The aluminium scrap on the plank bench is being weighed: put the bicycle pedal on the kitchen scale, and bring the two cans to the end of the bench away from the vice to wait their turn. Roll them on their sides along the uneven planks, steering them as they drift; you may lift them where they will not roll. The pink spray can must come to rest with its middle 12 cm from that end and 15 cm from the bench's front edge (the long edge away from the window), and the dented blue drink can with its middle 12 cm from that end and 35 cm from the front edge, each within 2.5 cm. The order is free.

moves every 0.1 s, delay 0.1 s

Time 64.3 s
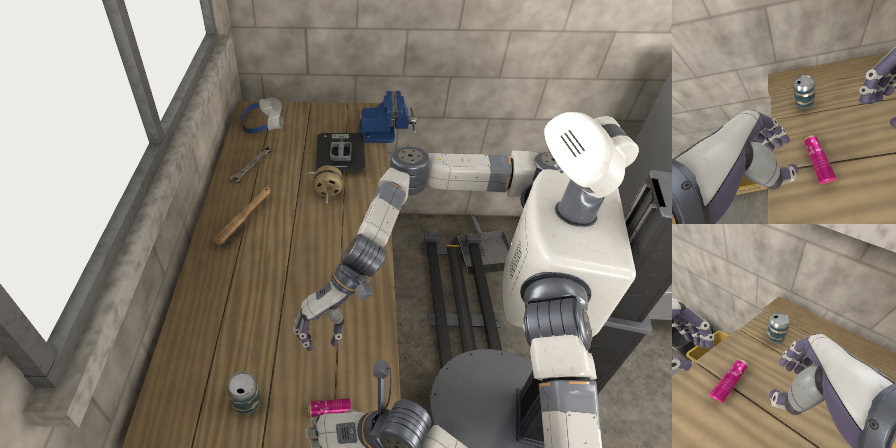C545 R492741398505593463401500486040t515520624i521575625m504574625r487575621l472577609e545701497 L499747357492589545599500517035t515478624i521428625m504428625r488427622l473425609e597730301

L502477492
L500488496
hold
hold
hold
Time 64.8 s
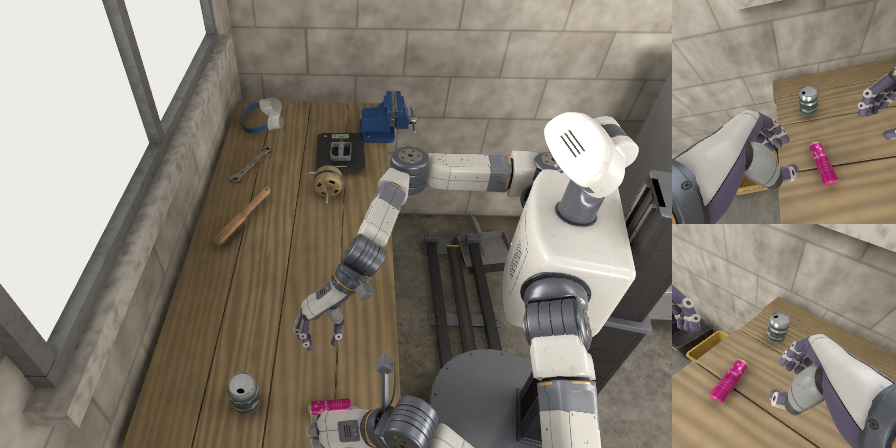C545 R492741398505593463401500486040t515520624i521575625m504574625r487575621l472577609e545701497 L500739354492589545599500517035t515478624i521428625m504428625r488427622l473425609e595729300

hold
hold
hold
hold
hold
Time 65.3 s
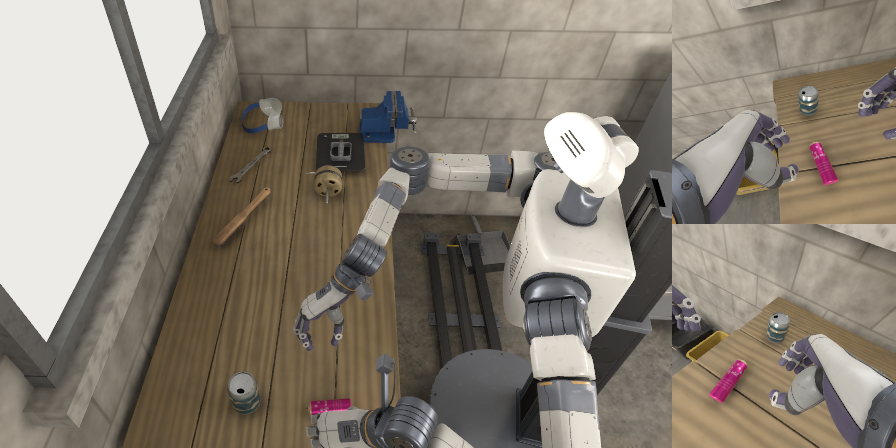C545 R492741398505593463401500486040t515520624i521575625m504574625r487575621l472577609e545701497 L499739354492589545599500517035t515478624i521428625m504428625r488427622l473425609e595729300

hold
hold
hold
hold
hold
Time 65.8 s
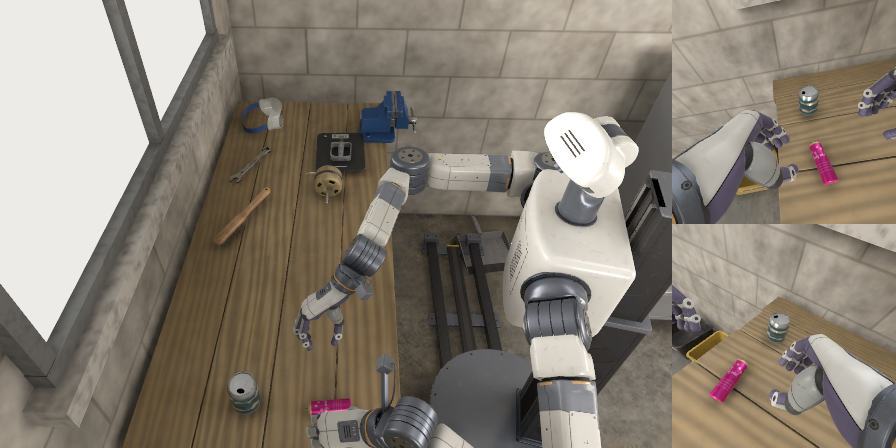C545 R492741398505593463401500486040t515520624i521575625m504574625r487575621l472577609e545701497 L499739354492589545599500517035t515478624i521428625m504428625r488427622l473425609e596729300

hold
hold
hold
hold
hold
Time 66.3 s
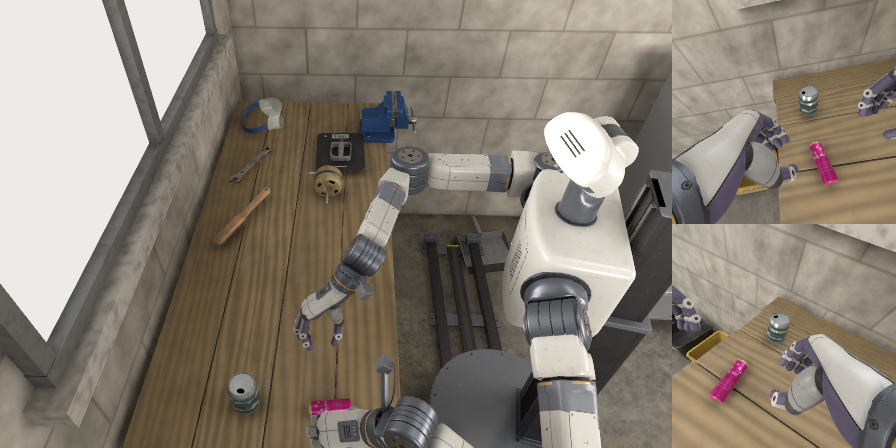C545 R492741398505593463401500486040t515520624i521575625m504574625r487575621l472577609e545701497 L500739354492589545599500517035t515478624i521428625m504428625r488427622l473425609e596729300

done
